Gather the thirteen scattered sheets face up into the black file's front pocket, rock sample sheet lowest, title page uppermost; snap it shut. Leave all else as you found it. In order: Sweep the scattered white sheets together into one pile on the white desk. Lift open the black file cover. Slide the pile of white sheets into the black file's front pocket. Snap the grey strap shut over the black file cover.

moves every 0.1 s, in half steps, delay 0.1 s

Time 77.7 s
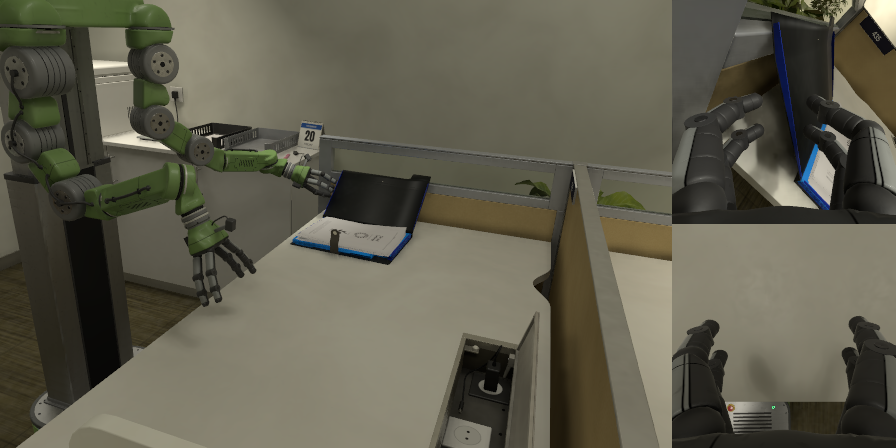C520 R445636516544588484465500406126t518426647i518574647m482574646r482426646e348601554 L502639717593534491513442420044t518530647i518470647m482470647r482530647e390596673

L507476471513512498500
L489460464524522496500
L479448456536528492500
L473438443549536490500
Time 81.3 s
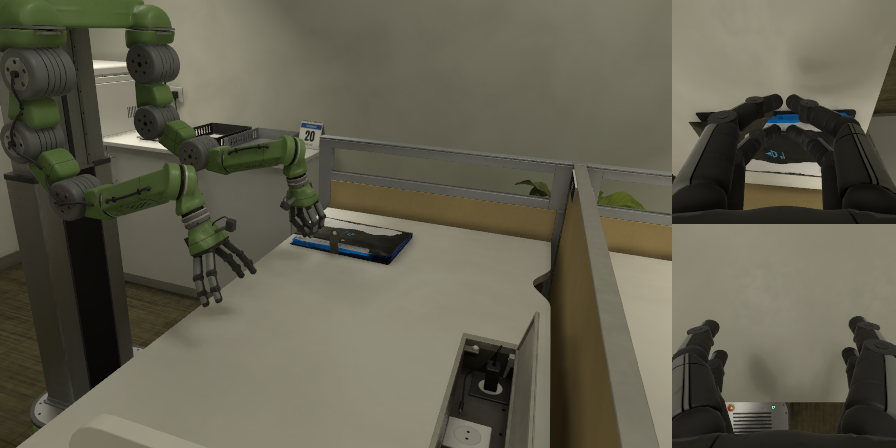C520 R445637516544588484465500406126t518426647i518574647m482574646r482426646e347600554 L489642612523595523415508552003t518510646i518490646m482489646r482511646e408587630

L551520489543478492500
L540518494531484488500
L523514499519490489500
L509508503
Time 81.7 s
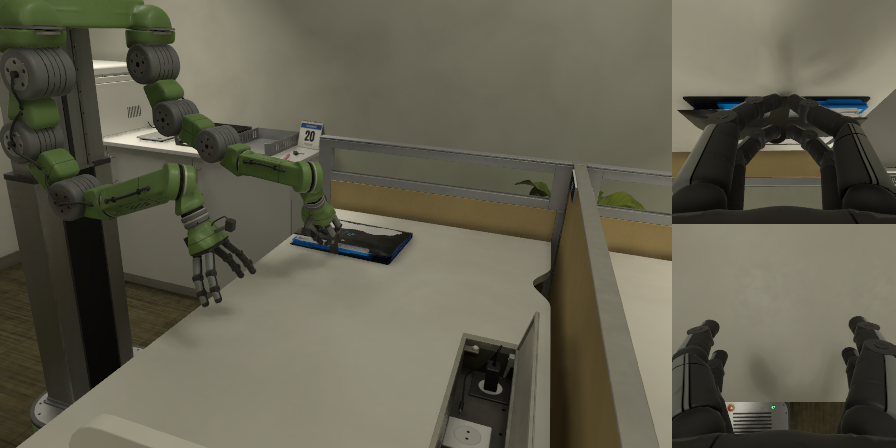C520 R445637516544588484465500406126t518426647i518574647m482574646r482426646e347600554 L499645610522583551409499541004t518510647i518490646m482489646r482510646e421577617

hold
hold
hold
hold
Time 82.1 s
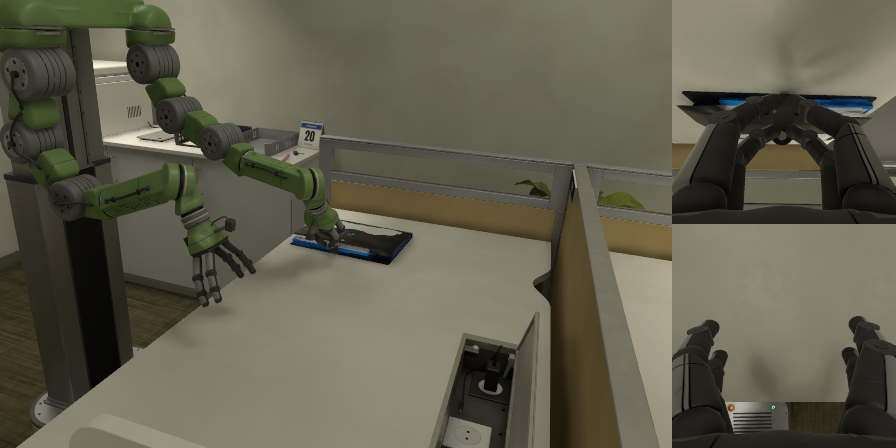C520 R445636516544588484465500406126t518426647i518574647m482574646r482426646e347600554 L500646610523582553408500540004t518510647i518490646m482489646r482510646e422577617

hold
L498500504
hold
hold
